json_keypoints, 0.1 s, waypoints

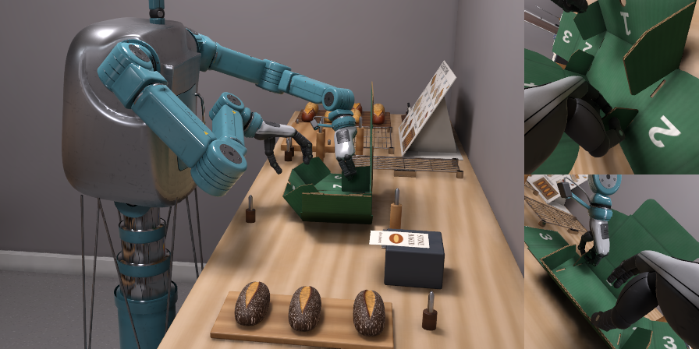R 399 10 111, 34 11 -94, 89 28 35, 58, tips 15 10 124, 21 83 126, 4 83 125. L 551 134 40, 31 13 -94, -2 99 13, 0, tips 19 -36 105, 20 -51 105, 6 -45 63. Base. Camera 589 -1724 593, -15 95 -28, 99 15 0
{"right": {"points": [359.1, -2.9, 223.2, 364.5, -0.6, 97.1, 434.3, 21.2, 124.7], "thumb": [15.0, 10.1, 124.3], "index": [21.0, 83.4, 125.5], "middle": [4.3, 83.0, 125.4]}, "left": {"points": [513.4, 119.0, 152.7, 551.0, 144.3, 41.2, 551.3, 124.5, 38.6], "thumb": [19.4, -36.4, 105.4], "index": [19.6, -50.7, 105.4], "middle": [6.4, -45.2, 62.9]}, "base": [0.0, 0.0, 0.000]}

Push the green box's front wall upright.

{"right": {"points": [357.1, -2.7, 178.8, 366.6, 1.1, 52.9, 435.4, 23.9, 83.4], "thumb": [15.2, 10.3, 124.3], "index": [21.0, 83.5, 125.5], "middle": [4.3, 82.4, 125.4]}, "left": {"points": [514.4, 120.7, 142.0, 551.1, 147.6, 30.5, 551.7, 126.9, 27.6], "thumb": [20.1, -51.7, 96.9], "index": [22.4, -38.3, 98.2], "middle": [6.3, -45.8, 63.8]}, "base": [0.0, 0.1, 0.001]}
